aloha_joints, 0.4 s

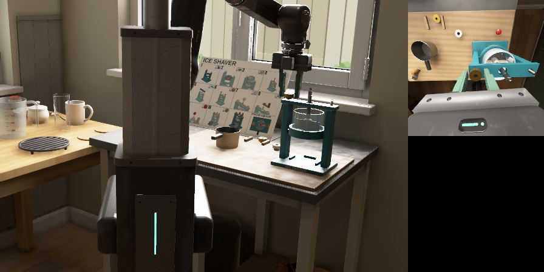R joints 48 27 81 0 71 167, 329 -403 233, 0 0 -100, -58 -81 0, 37. Torso joints 433. Base. Camera -1136 -4 505, 96 -9 -27, -9 -100 3
[0.845, 0.477, 1.417, -0.003, 1.248, 2.918, 0.34, 0.433, 0.000, 0.000, 0.000]

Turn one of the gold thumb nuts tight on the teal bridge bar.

[0.845, 0.478, 1.417, -0.002, 1.249, 2.725, 0.34, 0.433, 0.000, 0.000, 0.000]
